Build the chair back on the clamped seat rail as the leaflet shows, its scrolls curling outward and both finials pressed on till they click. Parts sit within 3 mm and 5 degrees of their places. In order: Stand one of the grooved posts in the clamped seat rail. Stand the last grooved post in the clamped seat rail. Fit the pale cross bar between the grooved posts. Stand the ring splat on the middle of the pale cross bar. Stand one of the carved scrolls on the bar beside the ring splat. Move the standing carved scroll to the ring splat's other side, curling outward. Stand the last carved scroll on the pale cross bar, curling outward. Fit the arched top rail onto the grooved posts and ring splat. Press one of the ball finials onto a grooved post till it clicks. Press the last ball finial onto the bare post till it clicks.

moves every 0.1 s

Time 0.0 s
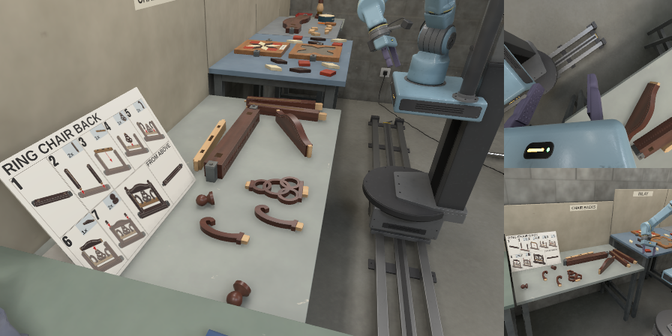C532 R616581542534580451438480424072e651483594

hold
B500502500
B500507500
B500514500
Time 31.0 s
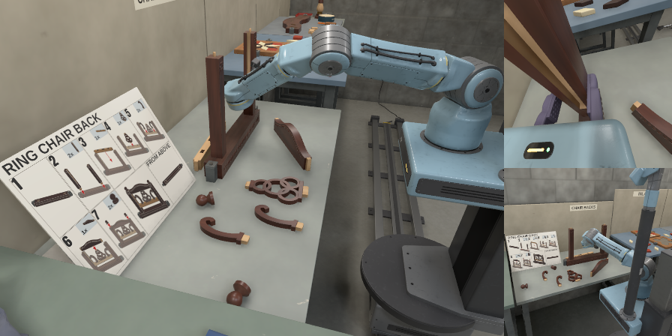C532 R504607561526520594596500473036e548553474

hold
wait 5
R500500500500500500510
hold
hold
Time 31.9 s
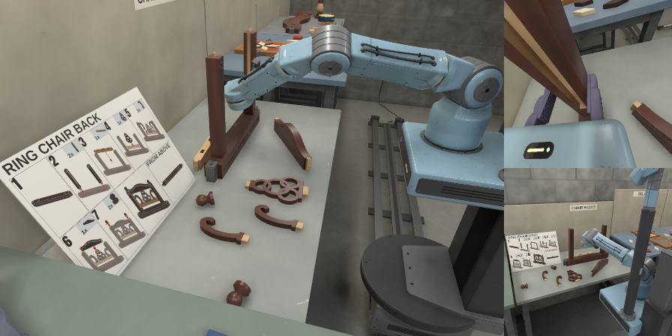C532 R504607561526520594596500473046e548553474

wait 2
R501501499
R502502497
R499500489499500501500
R494498480496499502500
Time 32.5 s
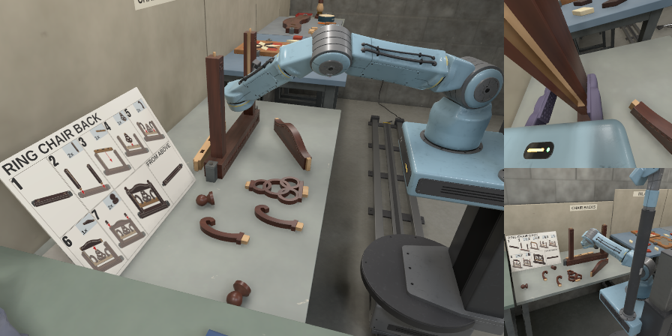C532 R504607559526521594596500473046e549552473

R489499471490496504500
R487503468484494507500
R486508473479492509500
R486512479474490511500
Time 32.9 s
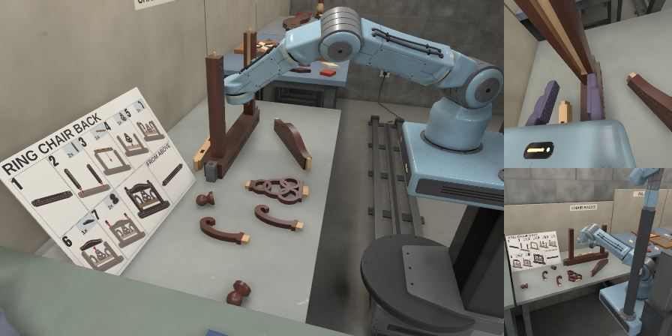C532 R499608546515543589598504481046e552540471

R486513483472490512500
R484513483471491512500
R478515480471492511500
R472514475471494509500
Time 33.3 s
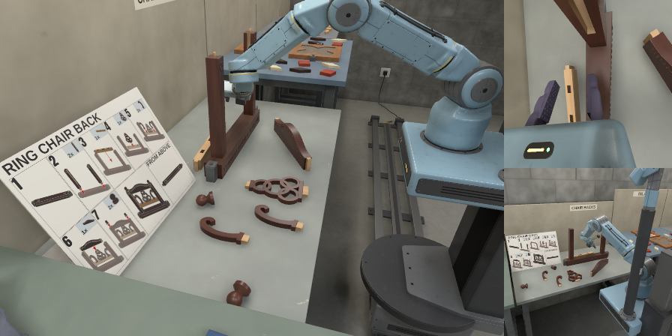C532 R492614537495577564598515491046e557527484

R466513469474497506500
R463513465475500502500
R467515465476502498500
R474517468475503495500
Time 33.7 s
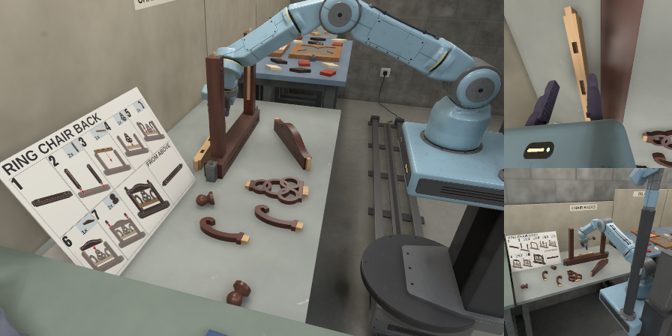C532 R477619523491594532598514486046e555535496

R482521473475503494500
R487524479478502494500
R493523488485501496500
R498521495492501498500
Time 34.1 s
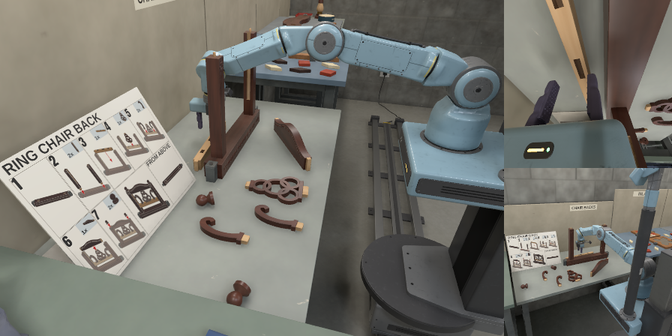C532 R471628514500600503598501481046e550554503

R500513498497501499500
R500508499
hold
hold
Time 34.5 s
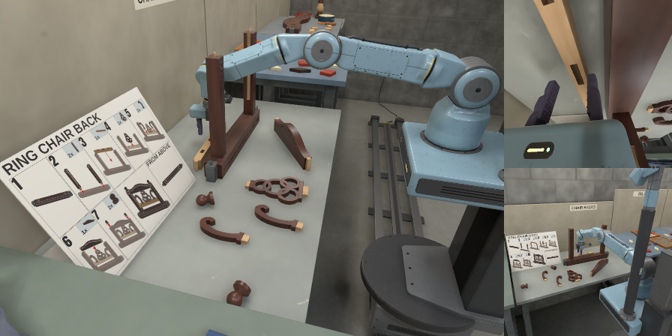C532 R471632513501600500598499480046e549558503

hold
R500508500
R500517499
R499523499500499500500
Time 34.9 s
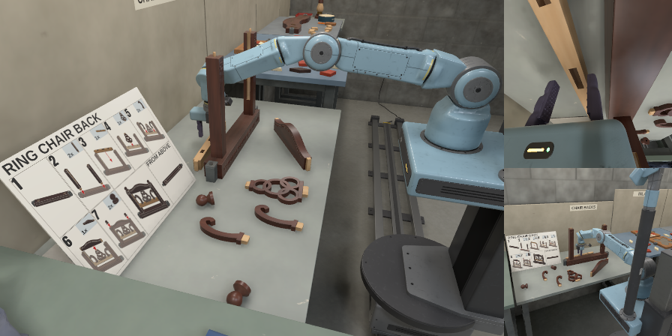C532 R471636513501600500598499480046e549560503

R499522500
R499518500
R498512500
R498506500
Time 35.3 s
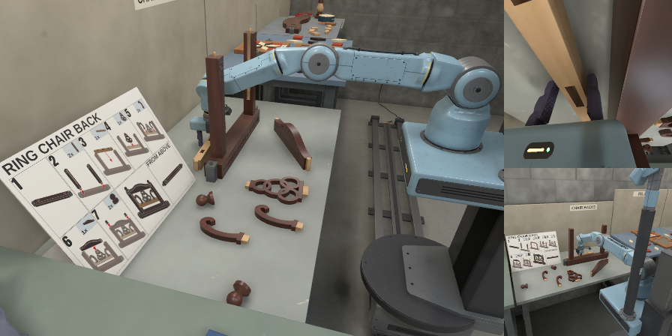C532 R471643513501600500598499481046e548568503

hold
hold
R500500500500500500460
R500500500500500500460
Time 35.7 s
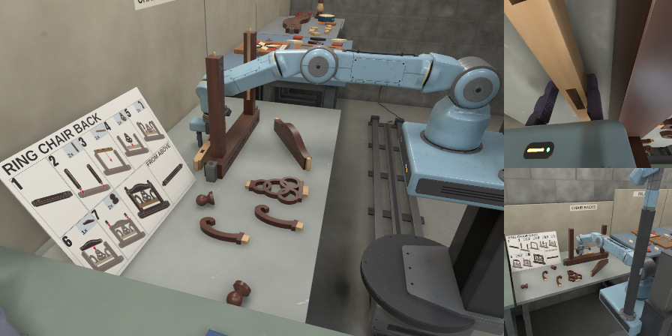C532 R471644513501600500598499481045e548569503

R500500500500500500460
R500500500500500500464
hold
hold
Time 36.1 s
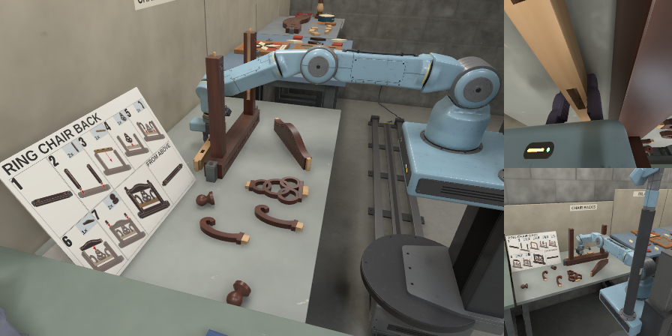C532 R471644513501600500598500481024e548569503

R500499500
R500492501500502500500
R501483501500504500500
R502472501500509501500
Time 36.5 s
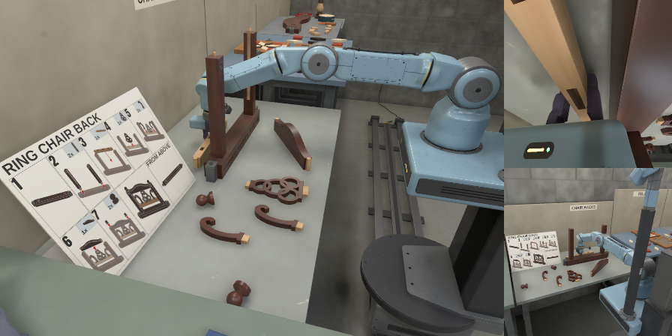C532 R471642513501600500598499479023e548566503

R504465501500515501500
R506460501499522500500
R507459501499527500500
R507462501500528500500
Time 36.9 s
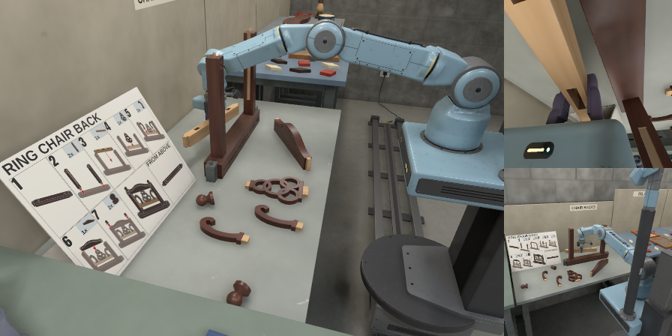C532 R473627514500600499589500454023e551550503

R507463500500529500500
R507465500499530500500
R507465501499530501500
R507466500499530501500
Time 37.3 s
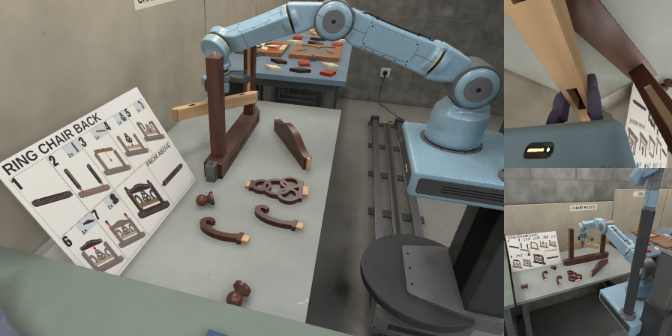C532 R476609514499600499555500417023e555537502

R507466499499530501500
R507466498499530501500
R506467498499530501500
R505467497499530502500
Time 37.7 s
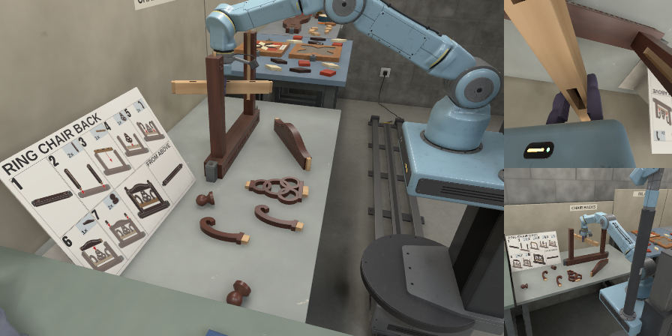C532 R479595513496600498512499401023e559526498

R505467496499530502500
R506465494498530502500
R505467494498530502500
R505468496498530502500
